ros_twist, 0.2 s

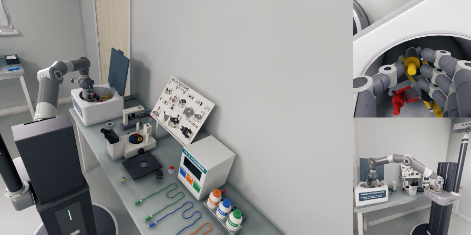R 658 -388 950, 0 0 -100, 86 -51 0, 27, tips 0 -26 176, 30 24 178, 0 24 178, -30 23 178. Base. Camera -893 45 1844, 61 -56 -56, -61 -78 12

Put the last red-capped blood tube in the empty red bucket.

twist: {linear: {x: -0.003, y: 0.000, z: 0.014}, angular: {x: 0.00, y: 0.00, z: 0.00}}
gripper: {position: 0.028}
thumb: {thumb_x: 0.000, thumb_y: 0.000, thumb_z: 0.000}
index: {index_x: 0.000, index_y: 0.000, index_z: 0.000}
middle: {middle_x: 0.000, middle_y: 0.000, middle_z: 0.000}
ring: {ring_x: 0.000, ring_y: 0.000, ring_z: 0.000}
cmd_vel: {linear: {x: 0.000, y: 0.000}, angular: {z: 0.00}}
